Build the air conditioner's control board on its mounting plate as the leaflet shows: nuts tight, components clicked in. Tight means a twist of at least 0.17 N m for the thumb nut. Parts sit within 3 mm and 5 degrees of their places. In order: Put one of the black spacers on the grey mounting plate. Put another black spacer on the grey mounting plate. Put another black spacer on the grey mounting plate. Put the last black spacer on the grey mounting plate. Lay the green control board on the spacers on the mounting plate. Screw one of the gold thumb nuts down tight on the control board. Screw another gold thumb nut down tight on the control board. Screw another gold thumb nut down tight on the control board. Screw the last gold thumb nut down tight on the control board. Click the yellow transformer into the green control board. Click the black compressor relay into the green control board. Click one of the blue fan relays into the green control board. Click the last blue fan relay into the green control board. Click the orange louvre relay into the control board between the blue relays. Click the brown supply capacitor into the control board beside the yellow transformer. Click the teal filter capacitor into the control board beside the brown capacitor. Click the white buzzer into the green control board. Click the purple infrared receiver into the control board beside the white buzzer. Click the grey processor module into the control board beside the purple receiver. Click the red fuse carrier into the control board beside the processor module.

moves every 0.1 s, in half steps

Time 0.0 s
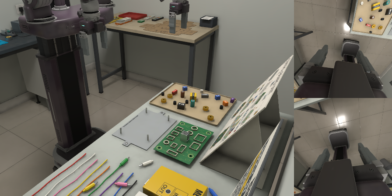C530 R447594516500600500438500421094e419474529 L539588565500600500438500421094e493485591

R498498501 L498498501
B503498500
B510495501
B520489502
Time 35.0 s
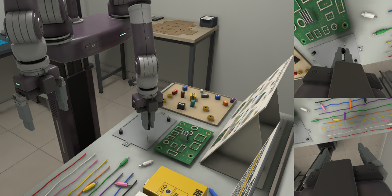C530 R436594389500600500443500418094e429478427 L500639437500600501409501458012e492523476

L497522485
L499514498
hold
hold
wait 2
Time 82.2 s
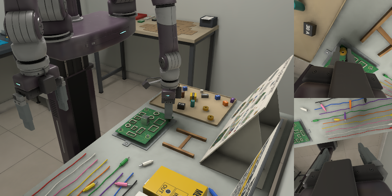C530 R436594389500600500443500418094e429479428 L520645466500600500475500403022e510521485

L500498500500610500500
L500498500500612500500
L500498500500612500500
L500498500500612500500
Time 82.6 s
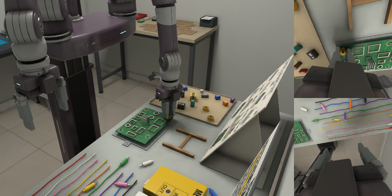C530 R436594389500600500443500418094e429479428 L520645466500600500417500444022e510521485

L500500500499612498500
L500500500499612498500
L500500500500612500500
L498500501500610500500
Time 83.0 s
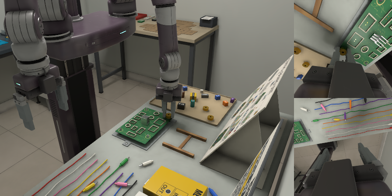C530 R436594389500600500443500418094e429479428 L520645466500600500405500533022e510522485

L498500501500594500500
L498498501498576501500
L498498501498556501500
L498498501500538500500
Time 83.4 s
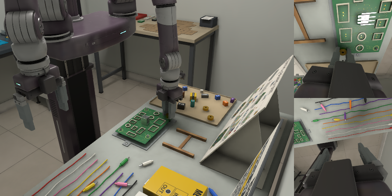C530 R436594389500600500443500418094e429479428 L520645466500600500439500579022e511521485

L498498501499522498500
hold
hold
L498498501500510500500
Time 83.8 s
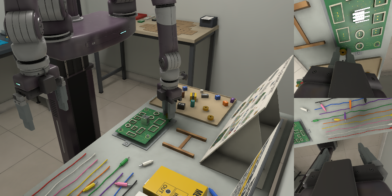C530 R436594389500600500443500418094e429479428 L520645466500600500446500584022e510521485

L498498501500518500500
L500498503498514501500
hold
L500498503500502500500
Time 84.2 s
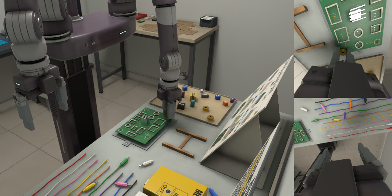C530 R436594389500600500443500418094e429479428 L520645466500600500453500589022e511521485

hold
hold
L500498503500514500500
L500498503500524500500
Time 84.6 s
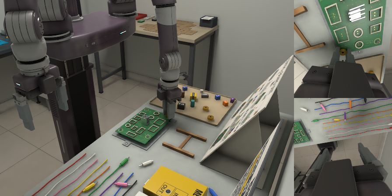C530 R436594389500600500443500418094e429479428 L520645466500600500457500590022e511521485

L500498503500518500500
hold
hold
L500498503500502500513
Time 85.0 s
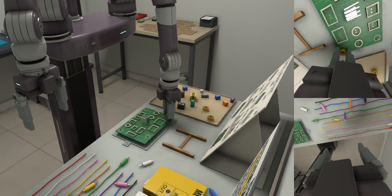C530 R436594389500600500443500418094e429479428 L520645466500600500463500593022e511521485

hold
hold
hold
L498496501500496500500
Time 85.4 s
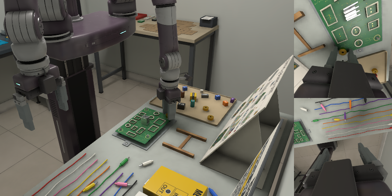C530 R436594389500600500443500418094e429479428 L520645466500600500463500593035e511521485

L498480501500480500500
L505458504500456500500
L524442513500428500500
L543442523500408500500
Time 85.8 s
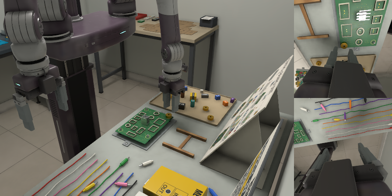C530 R436594389500600500443500418094e429479428 L524636467500600500430500572035e511515487

L565466533500400500500
L582492540500396500500
L589506542500396500500
L591508541500398500500
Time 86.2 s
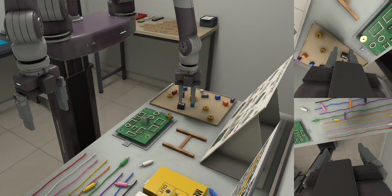C530 R436594389500600500443500418094e429479428 L541635475500600500400500503035e521512495

L588512541500398500500
L585518540500400500500
L571522535502414499500
L554524528500434497500
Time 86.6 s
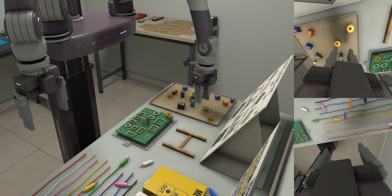C530 R436594389500600500443500418094e429479428 L557639482499600500420499440035e532518502

L534520517500460497500
L520514511499482498500
L509506506
hold
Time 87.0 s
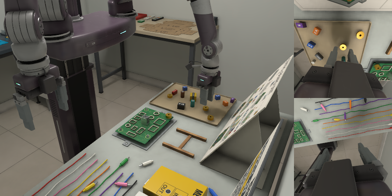C530 R436594389500600500443500418094e429479428 L561642484500600500429500430035e535522504

hold
hold
hold
Re499508508 L498518501
L498536501
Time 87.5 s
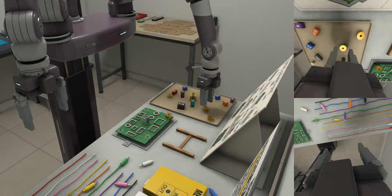C530 R436594389500600500443500418094e429479428 L561643483500600500429500430035e535524504

L500538503501498502500
L501528502
L498518504500500500500
hold
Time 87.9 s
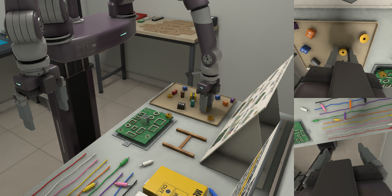C530 R436594389500600500443500418094e429480429 L561650484499600500429500429035e536530504

hold
hold
L500498500500500500465
hold
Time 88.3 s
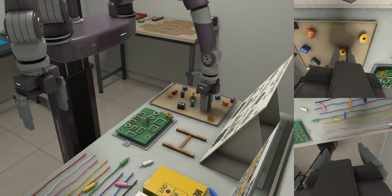C530 R436594389500600500443500418094e429480429 L561650484500600500429500429024e536530504

hold
hold
L500494503
L500472503
L493450500499496498500
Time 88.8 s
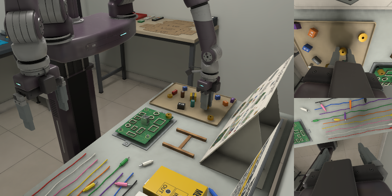C530 R436594389500600500443500418094e429480429 L561646483500600500429500429024e536528504

L466436490500482500500
L435436475500466500500
L407456463501450502500
L392480454500436503500
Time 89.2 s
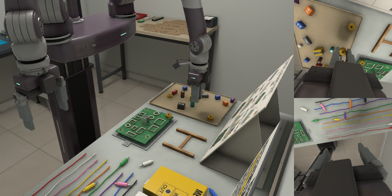C530 R436594390500600500443500418094e429480429 L546635477501600500453501412024e527515500

L385492452500430503500
L385494452498430501500
L384494454498430501500
L382494454500428503500
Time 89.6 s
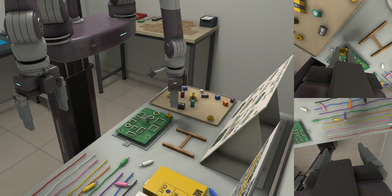C530 R436594389500600500443500418094e429480429 L526634468501600500496500400024e512512490

L382494454500428503500
L382496454498430501500
L384496454498430501500
L383494453500428503500
